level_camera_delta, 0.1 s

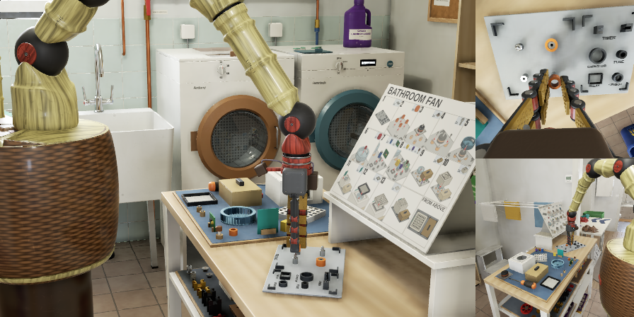R 132 555 1467, 1 100 0, -20 0 -98, 19. Base. Camera 616, 0 24 97, 100 0 0

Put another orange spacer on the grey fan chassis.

R500503501500500500491 B500500500
